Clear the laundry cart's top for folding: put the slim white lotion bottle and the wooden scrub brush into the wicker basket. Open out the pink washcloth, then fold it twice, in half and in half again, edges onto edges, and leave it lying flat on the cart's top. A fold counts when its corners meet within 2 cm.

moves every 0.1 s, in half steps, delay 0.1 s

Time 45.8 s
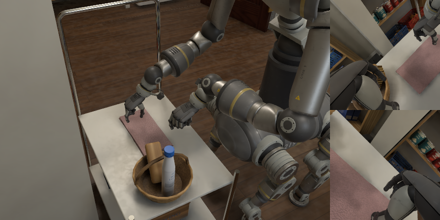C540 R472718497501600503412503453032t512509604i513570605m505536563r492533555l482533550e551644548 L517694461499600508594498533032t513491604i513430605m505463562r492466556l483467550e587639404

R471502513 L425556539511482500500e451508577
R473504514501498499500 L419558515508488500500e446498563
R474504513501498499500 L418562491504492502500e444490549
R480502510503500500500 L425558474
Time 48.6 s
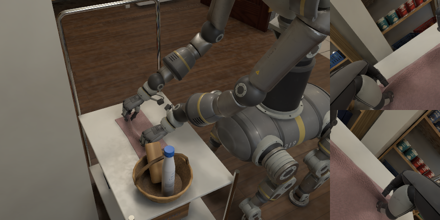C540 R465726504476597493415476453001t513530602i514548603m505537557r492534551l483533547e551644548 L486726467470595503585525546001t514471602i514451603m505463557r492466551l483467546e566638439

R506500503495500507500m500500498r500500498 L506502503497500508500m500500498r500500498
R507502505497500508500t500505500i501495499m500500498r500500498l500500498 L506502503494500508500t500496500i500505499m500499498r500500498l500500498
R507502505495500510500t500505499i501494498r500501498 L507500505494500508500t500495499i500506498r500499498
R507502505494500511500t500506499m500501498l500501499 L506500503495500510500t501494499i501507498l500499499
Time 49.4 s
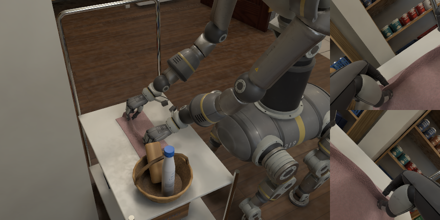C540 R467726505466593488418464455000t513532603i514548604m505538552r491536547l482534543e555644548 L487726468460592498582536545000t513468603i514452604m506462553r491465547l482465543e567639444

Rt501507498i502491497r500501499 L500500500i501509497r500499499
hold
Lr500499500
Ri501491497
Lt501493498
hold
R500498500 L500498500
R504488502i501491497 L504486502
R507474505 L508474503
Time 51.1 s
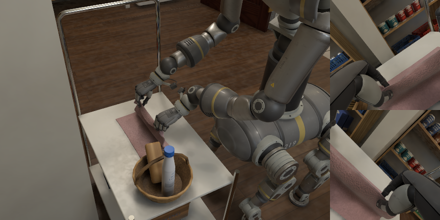C540 R480711512481598495414481453000t514532604i514547605m505538552r491536547l482535543e569639560 L500710475475597506586520547000t513469603i514452604m506462553r491464547l482465543e578643426

R512488508503500494500t500511496 L512488508
Le496498496
hold
hold
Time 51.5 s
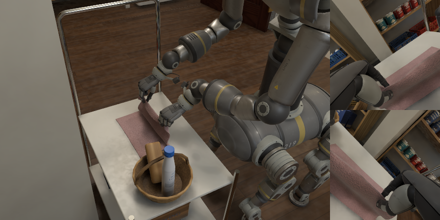C540 R483707514485599498413486453000t514531604i514547605m505538552r491536547l482535543e571637563 L503707477480598508587514548000t513469603i514452604m506462553r491464547l482465543e579643424

hold
R500498500 L497498500
R494484497 L494484497
R489466494 L489464494
R482448492500502500500 L482446489500502500500
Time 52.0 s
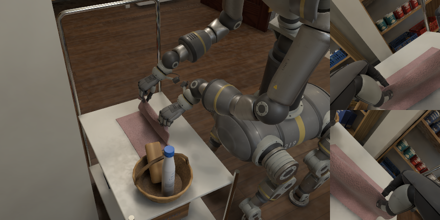C540 R483706513485599498413486452000t514531604i514547605m505538552r491536547l482535543e571637563 L503706476480598508587514548000t513469603i514452604m506462553r491464547l482465543e579643423

R476436489 L475436488e483488472
R471430486 L470432485e476486474
R468432483 L467434484501502499500e474484478
R464436482 L461438481e474484481
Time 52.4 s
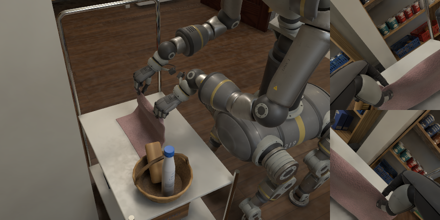C540 R478693511485599498413486453000t514531604i514547605m505538552r491536547l482535543e569636565 L498693474479597509587514547000t513469603i514452604m506462553r491464547l482465543e576640418

R457438480 L457440480500500500500e470484485
R453442478 L453444478e468482486
R450446478 L449446477e465480489
R449448477 L447448475e465478489
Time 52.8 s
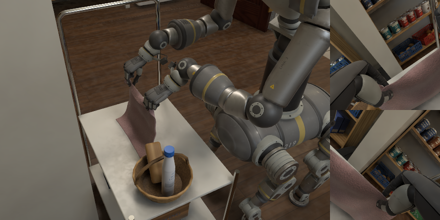C540 R469680507485599498413486453000t514531604i514547605m505538552r491536547l482535543e560638564 L489680470480598509588514546000t513469603i514452604m506462553r491464547l482465543e569637415

R447454475 L447454475e464478490
R445462472 L443462474e465476491
R443472471 L442472472e466476496
R442480472 L440480471e468478497
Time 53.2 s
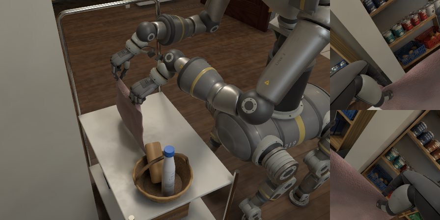C540 R458670501485599498413486453000t514531604i514547605m505538552r491536547l482535543e547639560 L477670464480598509588513546000t513469603i514452604m506462553r491464547l482465543e562632412

R442488472 L443488471e469478499
R443496471 L442494469
R442498469 L442496469
R445502469 L442500469
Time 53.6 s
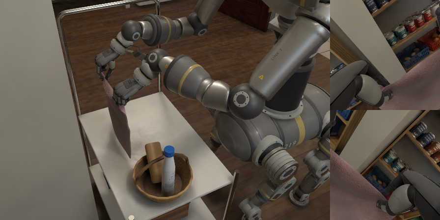C540 R445667495485599498413486453000t514531604i514547605m505538552r491536547l482535543e534639552 L464667458480598509588513546000t513469603i514452604m506462553r491464547l482465543e555627412

R447504472 L447504472
R467518482 L465516483
R489530494 L488530492
R510538505 L506538503e504506504
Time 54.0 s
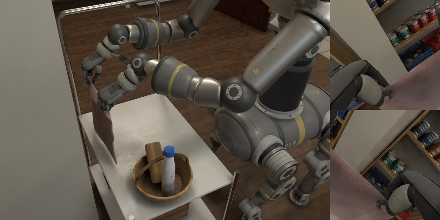C540 R435669489485599498413486453000t514531604i514547605m505538552r491536547l482535543e526638545 L454669452480598509588513546000t513469603i514452604m506462553r491464547l482465543e550624415

R518536511 L517538509
R522536512 L522536509
R525534512499502501500 L526536514
R532538517 L532538517499500501500
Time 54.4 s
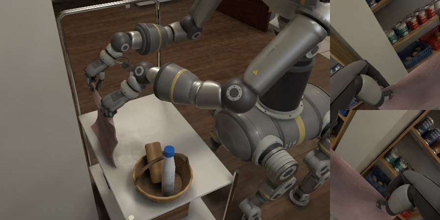C540 R437677491485599498413486453000t514531604i514547605m505538552r491536547l482535543e530639546 L457677453480598509588514546000t513469603i514452604m506462553r491464547l482465543e552626416

R537540520499500501500 L537540520
R543540523498500504500 L542540522498500504500
R546540523498500504500 L546540523498500504500
R549540523 L550540525498500504500e531522507
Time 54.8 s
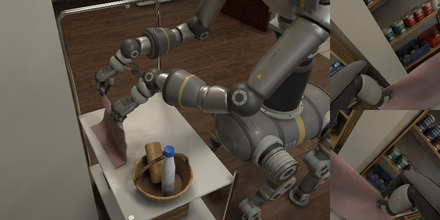C540 R445685495483599497413484454000t513531604i514547605m505538552r491536547l482535543e538641550 L464685457478597508587515546000t513469603i514452604m506462553r491464547l482465543e557631418

R547540525497500503500 L547540525e528518507
R547540525498500504500 L547540525497500503500
R546540526498500504500 L547540525497500503500
R547540525 L547540525498500504500
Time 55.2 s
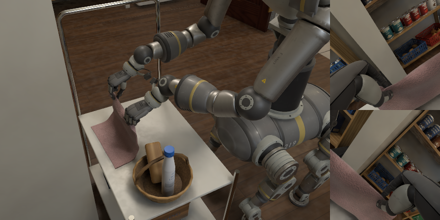C540 R455694500481598496413481454000t513531604i514547605m505538552r491536547l482535543e549641554 L474694463476597507587518546000t513469603i514452604m506462553r491464547l482465543e564636420

R547540525497500503500 L547540525
R547540525498500504500 L547540525498500504500
R547540525498500504500 L547540525e525514515
R547542525498500504500 L547542525497500503500e521512516
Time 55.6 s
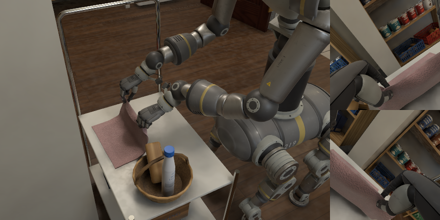C540 R464701505479598494414478454000t513531604i514547605m505538552r491536547l482535543e559641557 L483701467474596506586521546000t513469603i514452604m506462553r491464547l482465543e571640424

R544542525 L544542525498500504500e522512521
R542542522498500504500 L542540522498500504500
R536540518 L536538518498500504500
R533540518498500504500 L533540518498500504500
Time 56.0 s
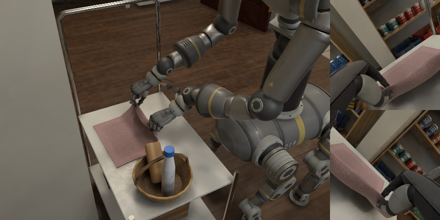C540 R475711511476597493414475455000t513532604i514547605m505538552r491536547l482535543e567640558 L494711473471596504586524545000t513469603i514452604m506462553r491464547l482465543e576642428

R532538517497500506500 L532540517498500504500
R532540517 L532540517496500504500
R529540514497500503500 L530540515496500504500
R526536514497500506500 L528536515500500500500
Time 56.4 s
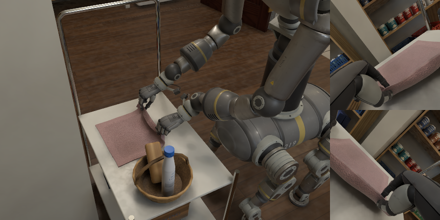C540 R482720514473596491415472455000t513532604i514547605m505538552r491536547l482535543e570640558 L501720477468595502585528545000t513468603i514452604m506462553r491464547l482465543e579644434

R522530512 L522530509503500497500
R517516509502500496500t500503499i500497498m500500502r500500501l500500501 L515516508503500494500t501500500i500501500m500501502r500500501l500500501
R510504505505500490500t499488501i499512501m500499506r500499503l500499503 L511504506503500492500t500513501i499488501m500500504r500501503l500501503
R508496503506500489500t499478500i498522500m500500506r500498507l501498506 L507496505505500490500t500522501i499479501m500501508r500503506l501502506
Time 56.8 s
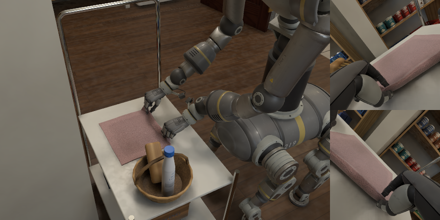C540 R487726517472595491415471455000t513532604i514547605m505538553r491536547l482535543e571640557 L506726479469595503585526545000t513469603i514452604m506462553r491464547l482465543e581644439

R508494503508500488500t500476500i499523500m500499507r500499504l500499504 L508496503506500492500t499521501i499479501m500501505r500502507l500501504
R507494505508500488500t500485500i499514500 L508496503505500490500i500487500m500500503
R507496505506500486500t500494500i500505500m500500504r500500502l500500501 L507496505506500489500m500500503l500500501e498498486
R507496505506500486500m500500502l501499502 L507494505506500489500t500502500l501501502
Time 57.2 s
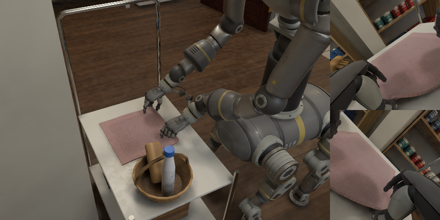C540 R489725518480598496413480454031t513509604i513570605m505536561r492535552l482533548e572639559 L508725480476597507587519546030t512490604i512431606m506463559r492466554l482467548e582645437

R507492505508500488500 L507492502505500487500r500500501
R504480502506500489500r500500501 L504482502506500486500l500500501
R500470500505500487500r500500501l500500501 L499470501508500488500l500500501
R499466499506500486500 L497464500508500488500
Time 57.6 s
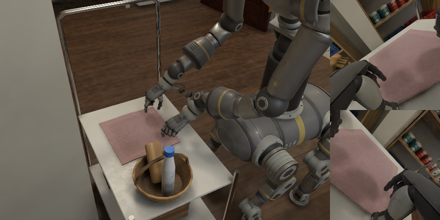C540 R490723519489599500412491454033t513508604i512571606m505537563r492534554l482532549e572638561 L509723481485598511588509547033t512492604i513429605m506463562r492466556l482468549e582645433

R499468499506500489500r500499501 L500468500506500489500
R499480499505500493500 L499480499505500493500
R500494500
hold
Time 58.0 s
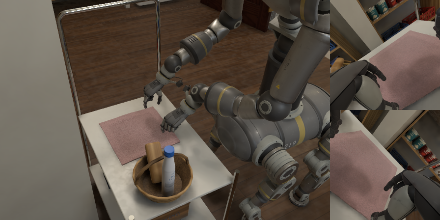C540 R490717519497600504412499453033t513508604i512571606m505537563r492534555l482532550e571636564 L509717481491598515588500547033t512492604i513429605m506463562r492466556l482468550e583644429

hold
R501514501497498503500t500501500i500501500 L504514504497500503500t500497500i500503500
R504528504497498506500t500506500i500496500m500500499r500500499l500501499 L508528506496500504500t501492500i501507500m500500498r500500498l500499499
R505540506497500506500t500501500i500500499m499500500r500501500l500501500 L511538509497500506500t500499500i500501500m499500500r500500499l501500500
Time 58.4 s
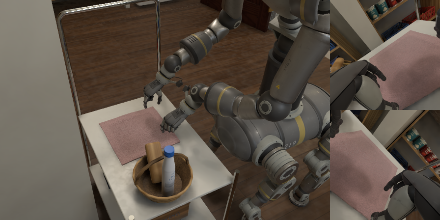C540 R490717519497600504412500453033t513508604i512571606m505537563r492534555l482532550e571636564 L509717481492598516588500547033t512492604i513429605m506463562r492466556l482468550e583644430

R506542503497500506500t500502500i500499500m499500500r500501500 L508542506495500507500r500500501
R503538503t500498500i500501500m500500501r500500501 L505540506r500500501l500500501e490498525
R501530501500500503500t500501500i500498500m501500500 L503532503t500499500i500501500m500500501
R499518499t500504500i500495500r500499500 L499518499t500499500
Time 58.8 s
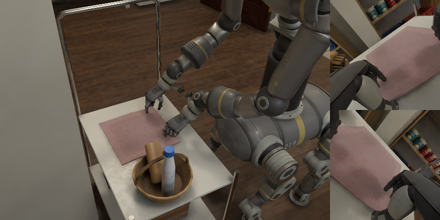C540 R491726520493600502412495453030t513511605i512570605m505536563r492534555l482533550e570638561 L511726483488598512588505547030t512490605i513431605m505463562r492466556l482467550e582645436

R497506497499500501500t500501500i500499500 L497506497t500498500
R494504497t500503500i500497500 L496504496499498501500
R494504497t501504500i501496500 L495504494t501493500i500506500m500500499r500500499l500500499
R494502497503500494500t501510499i501492499m500500498r500501498l501500499 L492502494503500494500t501488499i500510499m500500497r500500497l501500498
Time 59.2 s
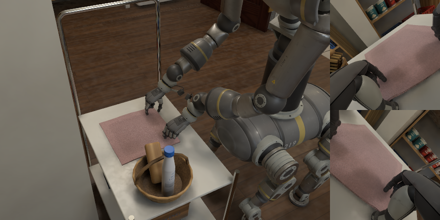C540 R491728519492600501412494453030t512510605i512567605m506537562r492533555l482533550e569639560 L511728483487598512588505547030t512491604i513433605m505463562r492466556l482467551e581644437

R492500497508500488500t501515498i501488498m500500497r500500497l501500498 L490500493508500488500t501489499i500508499
R490498495511500482500t501513498i501488498 L492498494509500483500t501487498i501511498m500500497l501500498
R492498497511500479500t501511498i501490498m500500497r500500498l500500498 L493498495511500479500t500489498i501510498m500500497r500500498l501500498
R492498497512500475500t501508499i501492499m500500497r500500498l500500498 L492498494512500475500i501509498r500500498
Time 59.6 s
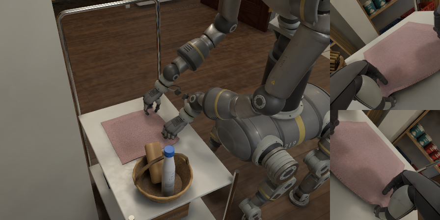C540 R489728519500600506412503453013t513522603i513557604m506537560r492534553l482533548e565639560 L509728482495598517588497547014t513479604i513442604m505463559r492466553l482467548e580644435

R490496495512500475500t500506499i500494499r500500498 L489496494512500475500t500493499i500507499m500500497r500500498l500500498
R492496494511500479500t500505500m500500497r500500498l500500498 L492498494509500481500r500500498l500500498
R493498495508500485500t500505499i500496499r500500498 L493498498508500485500t500495499i500504499m500500498r500500498
R494500497506500489500t500504499i501496499m500500497r500500498l500501498 L493498498506500489500t500495499i500504499m500500498r500500498l500500498
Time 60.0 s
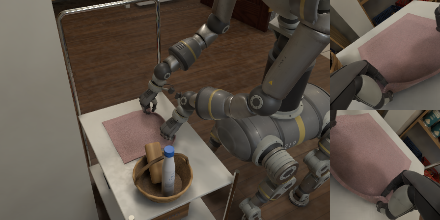C540 R488727518517597515414522454000t514530602i514549603m506537557r492533551l482533546e558640559 L508727481511596525586478546000t513470602i514451603m505463556r492466551l482467546e576643433

R493500498505500490500t500504499i501496500r500501498 L492500497506500492500r500499498e483492494
R493500495503500492500t500504499m500501498l500501498 L494502497506500492500i500504499m500499498l500499498e479492492
R494500497505500493500i500496499r500501499 L494500497503500492500t500496499
R496502498503500494500t500506499i500495499r500501499 L499500499502500493500i501504499r500499499
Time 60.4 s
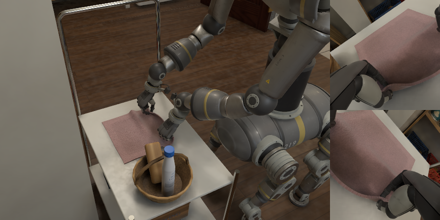C540 R487727518523596518416529455000t514531602i514547603m506537554r492534549l482534544e553640558 L507727481517594529584471545000t513468602i514453603m505463554r492466549l482467544e572641432

Ll500499499
R500500500 Lt501495499i501505499
Rt500508498i501494498r499501499 Lr499499499
Lt500494499
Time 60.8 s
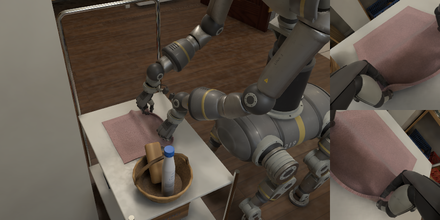C540 R487727517526594520417533455000t513531603i514546604m506538553r492535547l482535543e552641557 L507727480521593530583467545000t514468603i514454603m505462553r492464547l482465543e571641432

Ri501493498 Lt500493498i500506498
hold
Rt500508497
Rt500509497i501492497
hold
R501498501 L500498500
R504486502 L503484503
R508472506500500503500 L508470506500500503500
R518468516497500508500 L518468516494502508500e516504485
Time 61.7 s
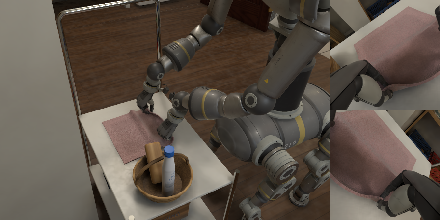C540 R487726517526594519417532455000t513531604i514546604m506538553r491536547l482535543e552640558 L507726481521593530583467545000t513468603i514453603m505462553r491464547l482465543e572641432

R526472528492500515500 L527474527488502514500i501507498
R531478537491500519500 L531476537485502519500
R532480535489500521500 L532480538485502519500
R526484528489500518500 L526484531487500515500t500492498
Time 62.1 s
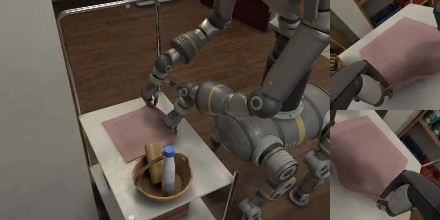C540 R492720523517597515414522454000t513531603i514546604m506538553r491536547l482535543e562636566 L512720486512597523586478546000t513468603i514454604m505462553r491464547l482465543e577643431

R517488522494500514500 L517488522490500512500
R508494512
L503498503i501508497
R500502500 Lt501492497
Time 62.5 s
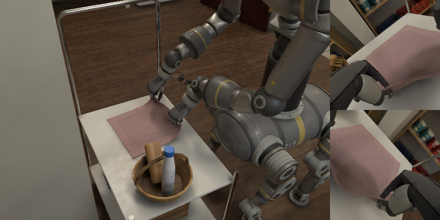C540 R495717527507599510412511453000t513532603i514546604m506538553r491536547l482535543e570633571 L516717490503599516588490547000t513467603i514453604m505462553r491464547l482465543e580644434

R503502500500500500500
hold
R500500500
hold
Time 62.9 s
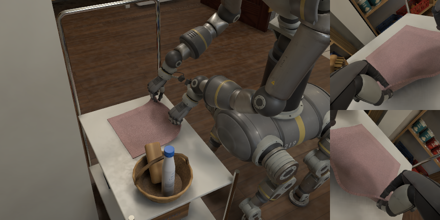C540 R496717527507599510412511453000t513532603i514546604m506538553r491536547l482535543e570633570 L516717490503599516588490547000t513467603i514453604m505462553r491464547l482465543e580644434

R506492503 L504494502
R515482505500502497500 L511484503501500499500
R525472510502502496500 L520472506503502494500e506502483
R531462513503502494500 L527464508503502492500e508502479
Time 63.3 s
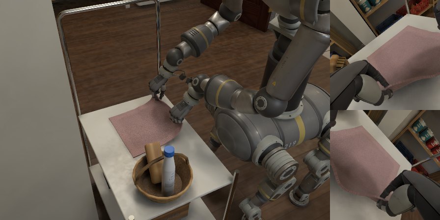C540 R498715528508599510412512454000t513532603i514546604m506538553r491536547l482535543e572632572 L517715491504599517588488546000t513467603i514453604m505462553r491464547l482465543e581644433

R531464513502502493500 L525464507503502492500e509502483
R525470510502500493500 L521470508503502494500e509500489
R515480508502500496500 L513482505
L507494502
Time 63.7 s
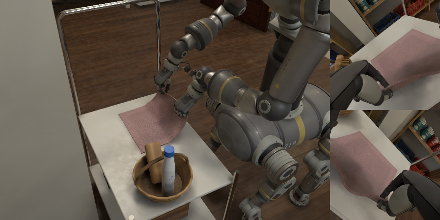C540 R504707530512599512412516455000t513532603i514546604m506538553r491536547l482535543e576627576 L522708492509598519588483545000t513467603i514453604m505462553r491464547l482465543e583645430

hold
hold
R500500500
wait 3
R485500492501500499500 L486498491501498499500
R467500482501498499500 L471498483502496496500
